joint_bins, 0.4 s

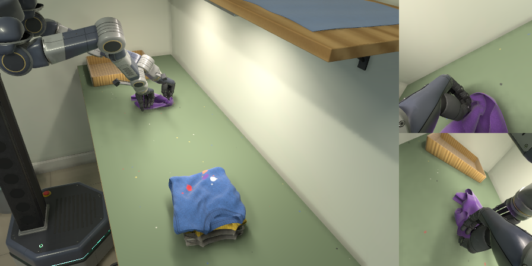R joints 1 96 -145 74 3 10 106, 498 50 797, 0 1 -100, 34 94 1, 12, tips 15 35 125, 21 62 126, 4 61 126, -12 60 121, -27 60 110. L joints 15 60 -80 59 22 -71 77, 641 113 796, 0 0 -100, -90 -43 0, 0, tips 14 -39 123, 21 -48 125, 4 -48 124, -12 -47 122, -28 -49 109. Torso joints 568. Base. Camera 336 -1324 1563, 26 79 -56, 95 -31 1

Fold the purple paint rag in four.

128 128 128 128 128 128 128 0 128 133 128 128 126 128 128 122 128 128 123 128 128 122 128 128 128 128 128 128 128 128 0 128 128 128 128 128 128 128 128 128 128 128 128 128 128 128 128 128 128 128
